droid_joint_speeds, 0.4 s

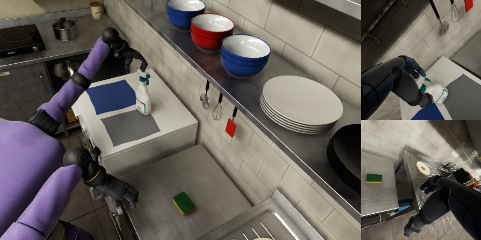R joints 125 4 -86 90 -102 93 -95, 504 53 394, 0 0 -100, 100 0 0, 83, tips 17 -11 104, 26 92 107, 7 92 107. L joints -38 83 104 93 65 -113 19, 317 667 451, -1 0 -100, -76 -65 1, 52, tips 17 -6 106, 26 -74 107, 7 -74 107. Torso joints 263. Camera 754 -340 1167, -14 71 -69, 96 26 7

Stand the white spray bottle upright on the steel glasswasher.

[0.00, 0.00, 0.00, 0.00, 0.00, 0.00, 0.00, 0.00, 0.000, 0.000, 0.000, 0.000, 0.000, 0.000, 0.000, 0.000, 0.000, -0.01, 0.07, -0.10, -0.42, -0.43, 0.15, 0.07, 0.36, 0.000, 0.000, 0.000, 0.000, 0.000, 0.000, 0.000, 0.000, 0.000, 0.000]
